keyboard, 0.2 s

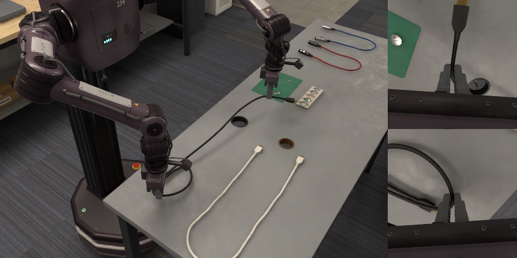R -104 922 740, 0 100 0, -8 0 -100, 7. L 291 873 1180, 0 100 -1, -24 -1 -97, 6. Base. Camera 956, 0 66 75, 100 0 0

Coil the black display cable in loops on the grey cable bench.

R> d8 r1 s3 q8 x7 L> d6 r5 w6 q1 x6
